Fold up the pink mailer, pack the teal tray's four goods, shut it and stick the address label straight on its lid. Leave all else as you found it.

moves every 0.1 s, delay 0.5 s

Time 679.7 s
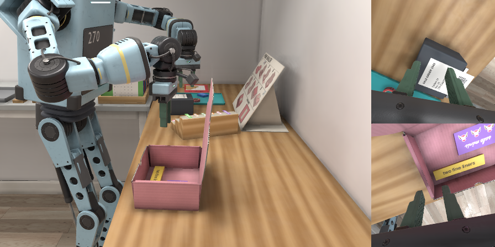C518 R486589510500600500479500402030e416550482 L505596669500600500405500468042e468524735

L513508560501492500500
L513508560500492500500
L512509560500493500500
L512508560500493499500
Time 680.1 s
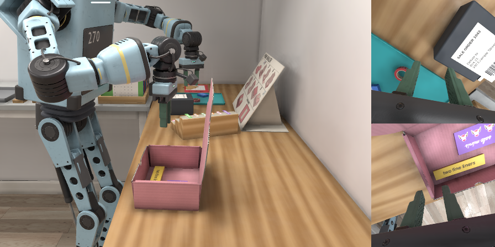C518 R486589510500600500479500402030e416550482 L511600695500600499409500458042e456521744

L513508560500493499500e501498500
L513508559501493500500
L512507555501493500500
L506506534
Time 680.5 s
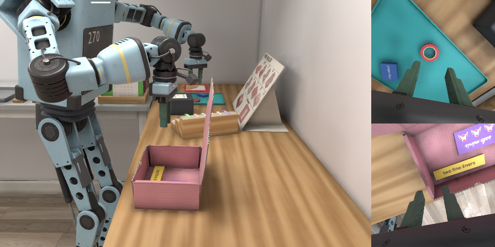C518 R486589510500600500479500402030e416550482 L516604721499600500415499448042e450521748

L503502512
hold
hold
hold
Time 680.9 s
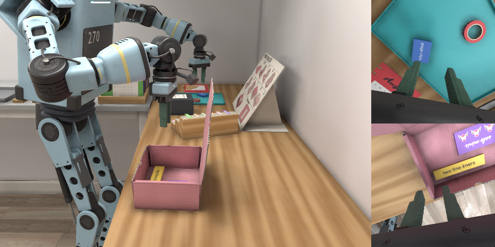C518 R486589510500600500479500402030e416550482 L522607746499600500421499439042e452521747

L500500500500499500500
L503508496500499500522
L509522488500500500500
L511531485500501500500
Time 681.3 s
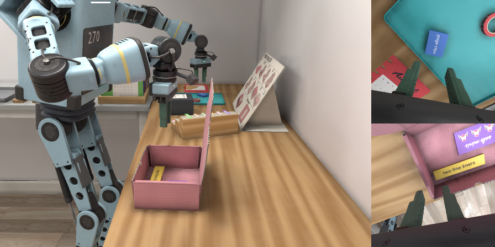C518 R486589510500600500479500402030e416550482 L523608749500600500421500439042e452522746

L510532489
L506528494
L502521498
L500512500
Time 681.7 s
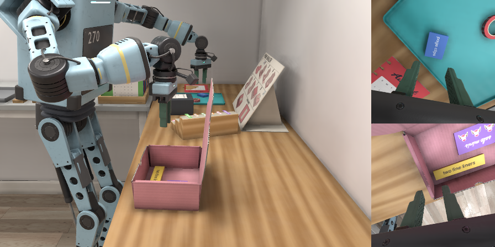C518 R486589510500600500479500402030e416550482 L525612747500600500421500438058e455524744

hold
L500501500
hold
hold
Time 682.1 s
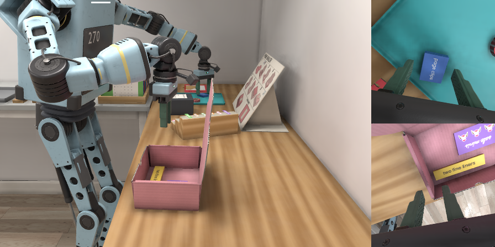C518 R486589510500600500479500402030e416550482 L527624744499600500421499439064e461530739

L499500500500500500460
L499500500500500500460
L500500500500500500460
L500500500500500500460
hold
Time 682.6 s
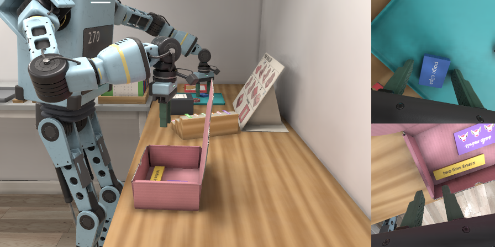C518 R486589510500600500479500402030e416550482 L527626744500600500421500439064e461531739

hold
hold
hold
L500487500
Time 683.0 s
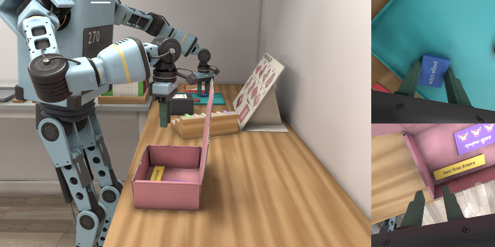C518 R486589510500600500479500402030e416550482 L527626744500600500421500439039e461531739

L500472500
L500455499
L499445496
L498444486e486476512
L496451472
L494468456
L492485444
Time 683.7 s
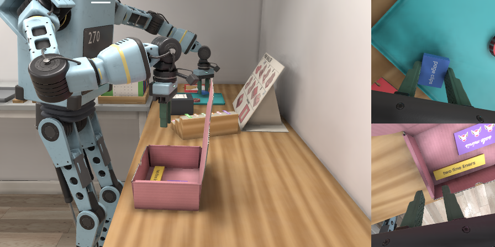C518 R486589510500600500479500402030e416550482 L527617744500600500421500438039e457526743

L492495438
L492498437
L491499437
L491499438e520502488
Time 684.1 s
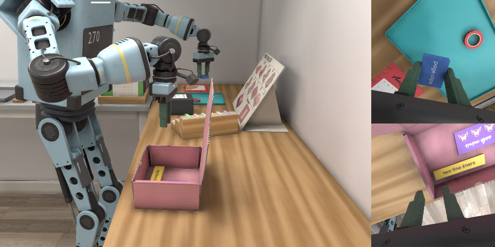C518 R486589510500600500479500402030e416550482 L526595736501600500421501438039e452518747

L491499438e524502484
L492499438e526504481
L491498438e528505477
L491499439
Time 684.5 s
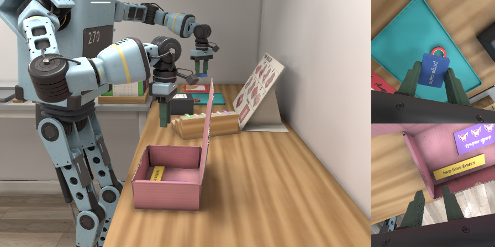C518 R486589510500600500479500402030e416550482 L522592709500600500421500438039e456519744

L491499438
L491499438
L492499439
L492499438500500500500e530504457
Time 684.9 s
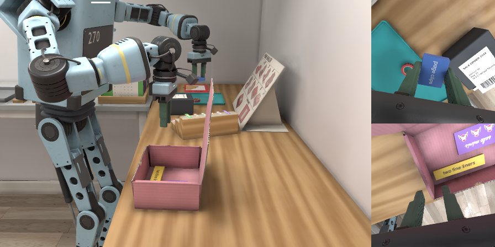C518 R486589510500600500479500402030e416550482 L517592682500600500421500438039e467521736

L491499438e529503453
L491498439e525504451
L492499439
L492498438
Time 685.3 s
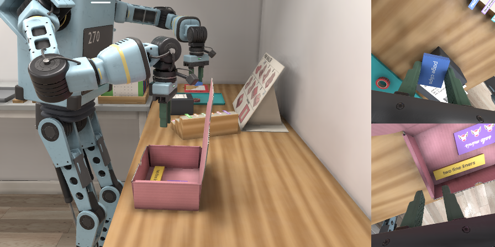C518 R486589510500600500479500402030e416550482 L513591655500600500421500438039e480524721

L491499438
L491499438
L491499438500501499500e505500440
L492498438e501498439
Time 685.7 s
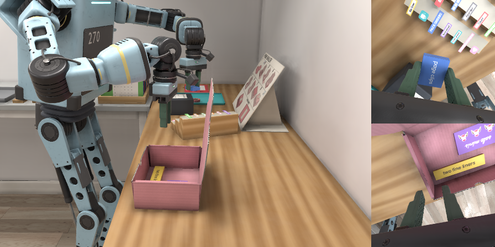C518 R486589510500600500480500402030e416550481 L508591628500600500421500438039e491526699

L492498438e496499439
L491499438e491501439
L492498438e485500438
L493499443e481499442
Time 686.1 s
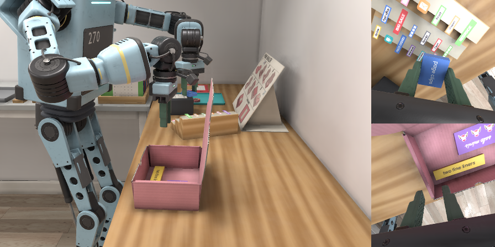C518 R486589510500600500479500402030e416550482 L504590601499600500421500438039e495528674

L495500465
L498500488
hold
hold
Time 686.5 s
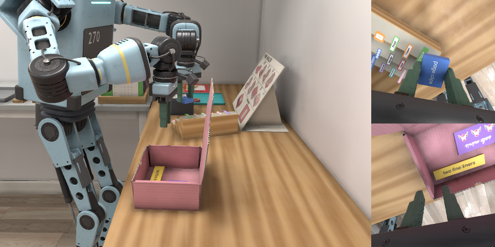C518 R486589510500600500479500402030e416550482 L500590574500600501421500439039e490528647

L501500501
hold
B500499500
B501497500
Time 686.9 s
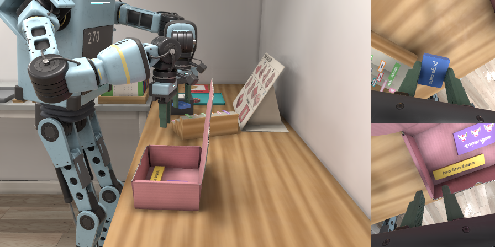C518 R486589510500600500479500402030e416550482 L497589561500600500421500439039e486527638

B501493500
B502489500
B502485500
B503482500
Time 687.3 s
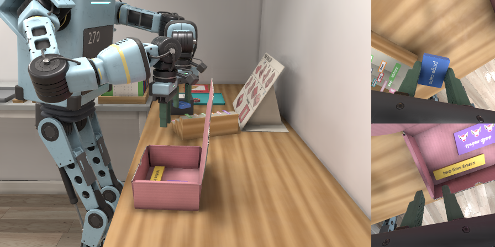C518 R486589510500600500479500402030e416550481 L497589561500600500421500439039e487528638

B504478500
B504476500
B504473501
B505470501
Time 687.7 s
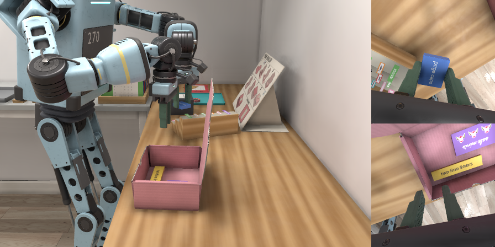C518 R486589507500600500479500402030e416550477 L497589558500600500421500439039e486528633

B505468500
B505466500
B506465500
B506463500
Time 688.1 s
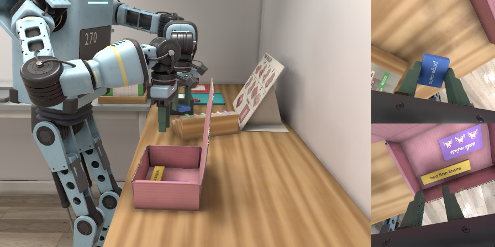C518 R486589497500600500479500402030e416550467 L497589548500600500421500439039e486528623

B506462500
B507462501
B507462501
B506461500
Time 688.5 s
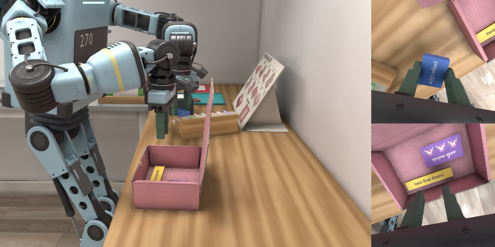C518 R485589482500600500480500402030e415550452 L496589534500600500421500439039e485528608

B506462500
B506463500
B506464500
B506466500
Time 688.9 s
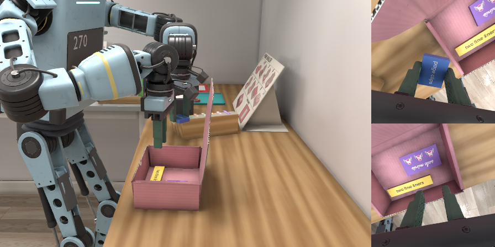C518 R484589465500600500480500402030e415550435 L496589517500600500421500439039e485527591

B505468501
B505470501
B504472500
B504475500
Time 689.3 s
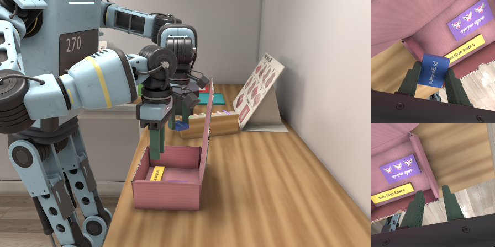C518 R484589449500600500480500402030e414550418 L495589500500600500421500439039e484528575

B504478500
B503482500
B502485500
B502489500
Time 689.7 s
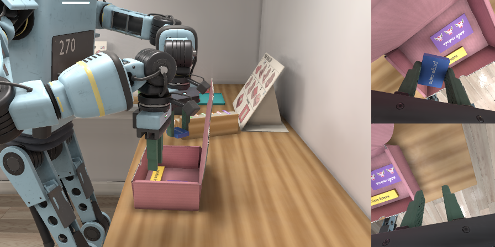C518 R483589435500600500480500402030e414550405 L495589486500600500421500439039e483527561

B502492500
hold
hold
hold
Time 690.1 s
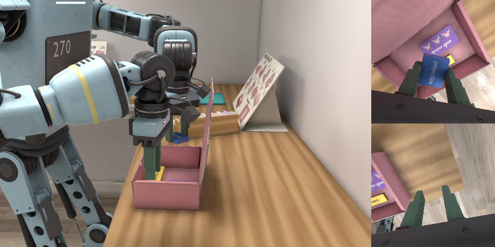C518 R483589426500600500480500402030e413550396 L495589477500600500421500439039e483528553

hold
hold
hold
L499515498
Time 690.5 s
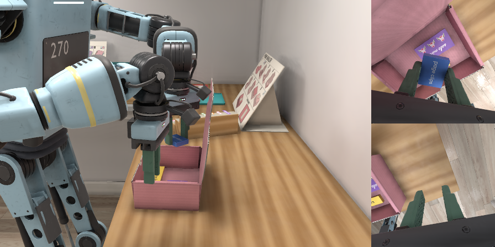C518 R483589423500600500480500402030e413550394 L495589474500600500421500439039e483528551

L497529497
L496536496
L498535496
L498537498500501500500
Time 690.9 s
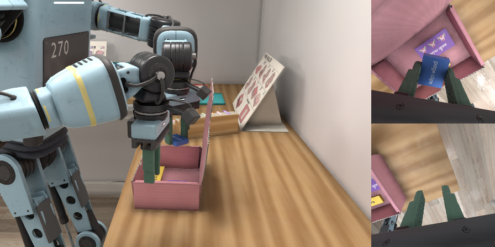C518 R483589423500600500480500402030e413550394 L494589474500600500421500439039e483528551

L499538500
L500537500
L500533500e490514492
L500524500e492509494
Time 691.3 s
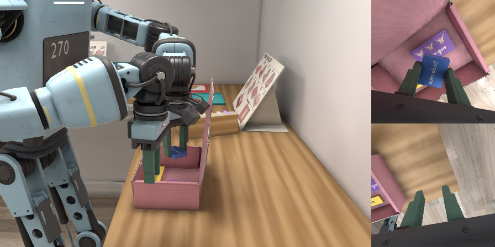C518 R483589423500600500480500402030e413550394 L493602473500600500421500439039e480535548

L500515500e495506496
L500507500
hold
hold
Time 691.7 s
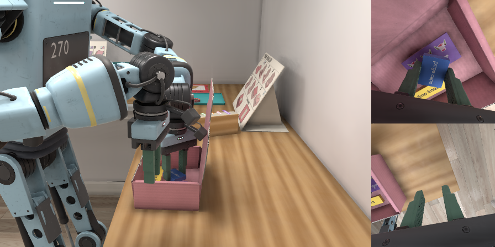C518 R483589423500600500480500402030e413550394 L493618473500600500420500439039e475543545

L500500500500500500514
L500496500500500500513
L500478500
L501459500
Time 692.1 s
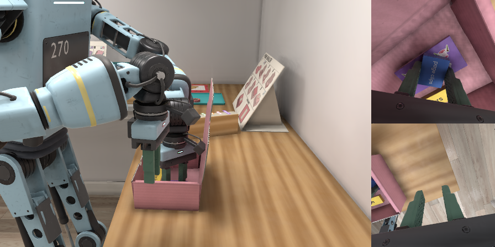C518 R483589423500600500480500402030e413550394 L493623473500600500420500439039e473545544

L500450501
L499451505e516474513
L496454516e519475523
L494460530501501501500
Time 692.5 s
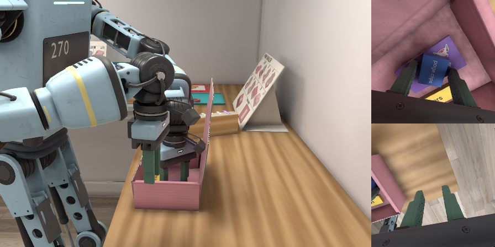C518 R483589423500600500480500402030e413550394 L493619473500600500420500439052e475543545

L491473546500503501500
L489486559500504500500
L487494565501504501500e512496564
L487497565501504501500e506495563
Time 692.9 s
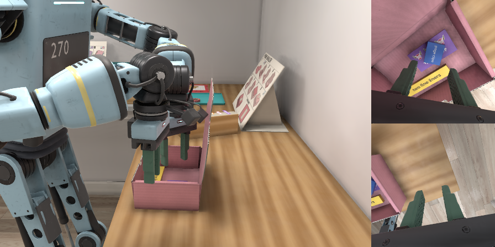C518 R483589423500600500480500402030e413550394 L492598476501600500420500439052e483532552

L486498565501504501500e501496564
L487499561501503501500e496497560
L492500539e496498538
L497501514500501501500
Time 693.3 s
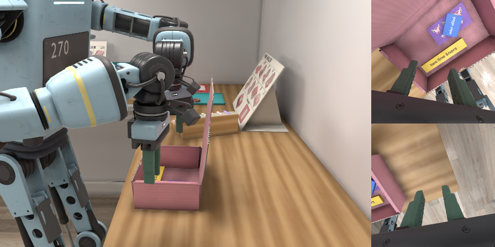C518 R483589423500600500480500402030e413550394 L488590499501600500417500444052e490529576

hold
hold
L500500500
B499503500
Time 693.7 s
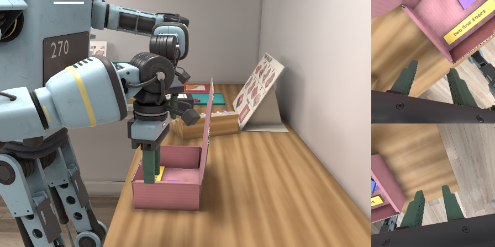C518 R483589423500600500480500402030e413550394 L484589523501600500415500447052e490527600

B498507500
B497512500
B497517500
B496521500
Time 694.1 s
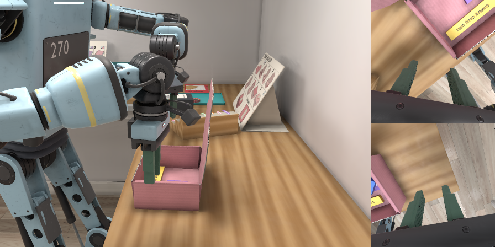C518 R483589423500600500480500402030e413550394 L484589523500600500415500448052e490527600

B494525499
B493529499
B493531499
B492533500
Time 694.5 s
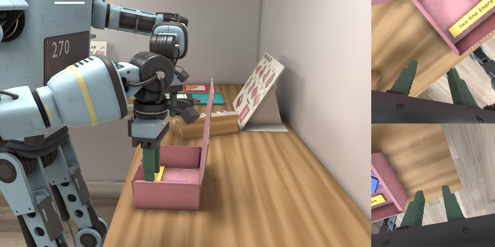C518 R483589428500600500480500402030e413550399 L484589528500600500415500447052e490527605

B492535500
B492537500
B492537499
B491537499
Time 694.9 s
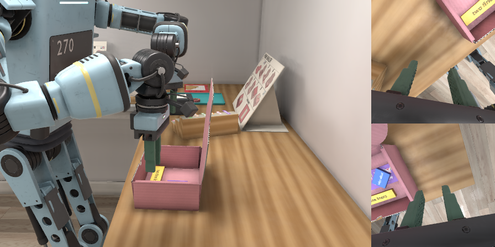C518 R482589440500600500480500402030e413550411 L483589540500600500415500448052e490527617

B492536499
B492534500
B493532500
B493529500
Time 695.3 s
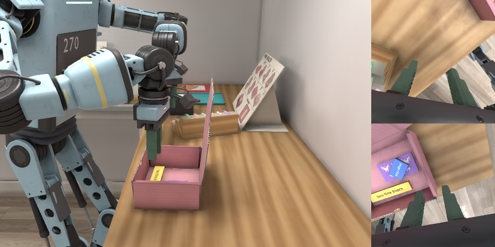C518 R482589456500600500480500402030e412550428 L483589556500600500415500448052e490527633

B494526499
B495522499
B496518500
B497514500
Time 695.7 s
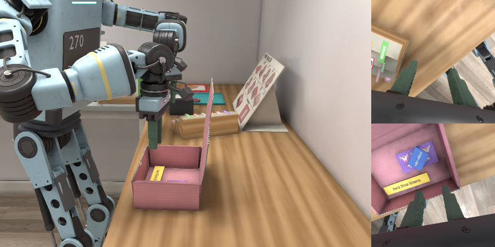C518 R482589472500600500480500402030e412550443 L483589572500600500415500448052e489527649

B498509500
B499504500
hold
hold
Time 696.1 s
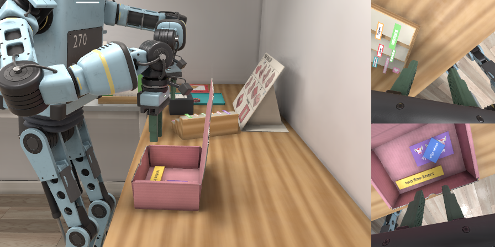C518 R481589482500600500479500402030e411550453 L483589582500600500415500448052e489527659

hold
hold
L506501527500502500500
L511501552500503500500
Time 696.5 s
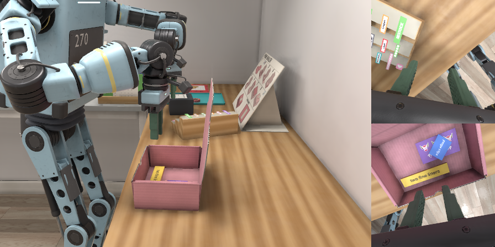C518 R481589484500600500479500402030e411550456 L483589584500600500415500448052e489527661

L513502563500504500500
L513502563500504500500
L513502563500504500500e471490556
L513501562500504500500e468488552
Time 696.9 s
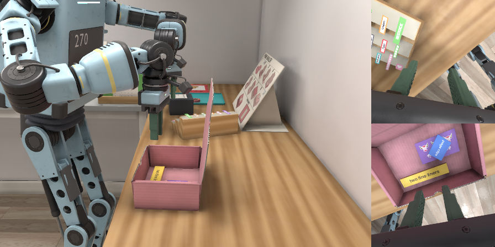C518 R481589484500600500479500402030e411550456 L484589588500600500414500449052e488527666

L513501561500504501500e465490546
L513502561500504501500e463492541
L514502561500504500500e463492536
L513503562501503500500e464493532
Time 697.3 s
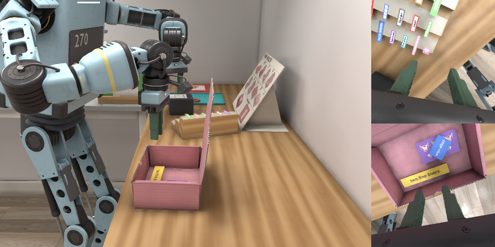C518 R481589484500600500479500402030e411550456 L490590616500600500411500454052e478524692

L513502562500503500500e465493527
L514501562500504500500
L514501562500504499500
L513502562501504500500
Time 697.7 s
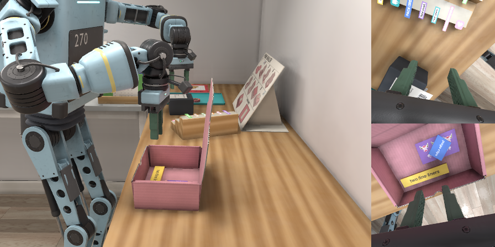C518 R481589484500600500479500402030e411550456 L497591643500600499408499460052e462520711

L513502562501504500500
L514502561500504500500
L514501561500504499500
L514502561500504499500
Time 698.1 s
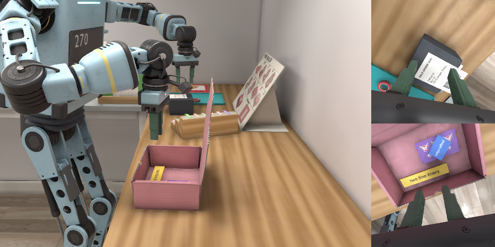C518 R481589484500600500479500402030e411550456 L503592670500600499406500465052e448517721

L513506561500504500500
L513514557501504500500
L510532540501503499500
L505545522e516510492
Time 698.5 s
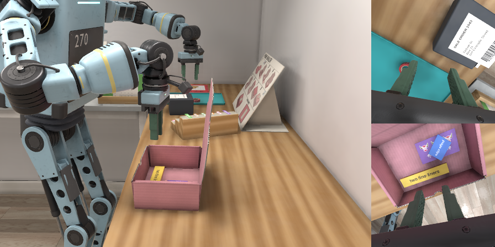C518 R481589484500600500479500402030e411550456 L509592697500600499404500470052e440516725

L502533509
hold
L499502499
hold
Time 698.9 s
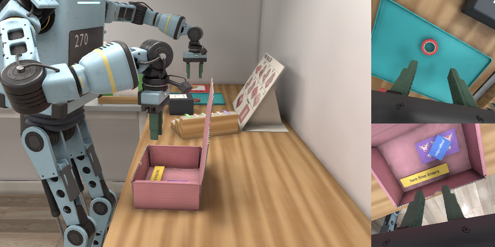C518 R481589484500600500479500402030e411550456 L515600720500600499403500475052e442518724

hold
hold
L500501499
hold
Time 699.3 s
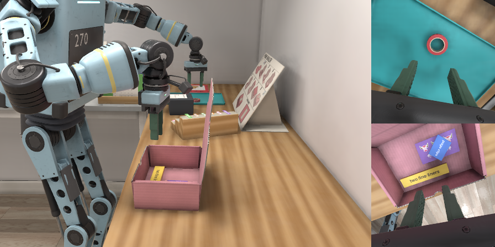C518 R481589484500600500479500402030e411550456 L515608722500600500403500476052e445520722

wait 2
L503514490500500500517
L505528481
L504533483
L502529491
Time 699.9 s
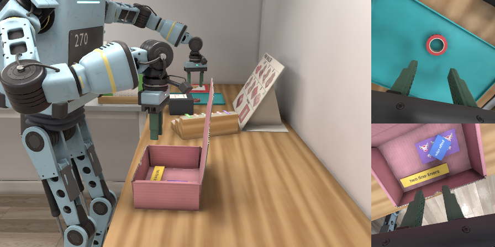C518 R481589484500600500479500402030e411550456 L515608722500600500403500476052e445520722

L501523496
L500516499
L500508500
hold
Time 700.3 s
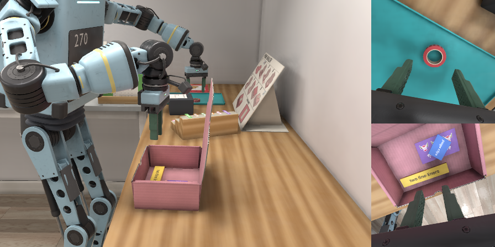C518 R481589484500600500479500402030e411550456 L517618716500600500403500476069e450524719

hold
L500500500
L500500500500500500460
L500500500500500500460
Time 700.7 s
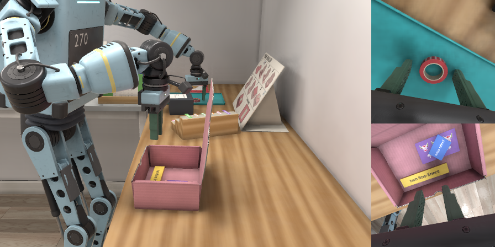C518 R481589484500600500479500402030e411550456 L517625715500600500403500476069e452527717

L500500500500500500460
L500500500500500500460
L500500500500500500490
L500500500500500500490
L500500500500500500490
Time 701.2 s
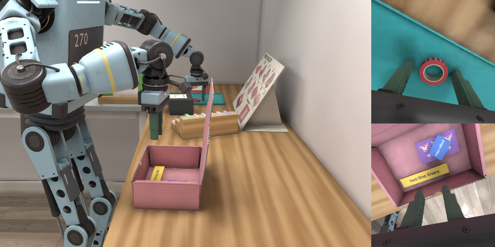C518 R481589484500600500479500402030e411550456 L517625715500600500403500476051e452527717

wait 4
L500489500
L500476499
L498462493
L495454485
L492457471
L489467458500501501500
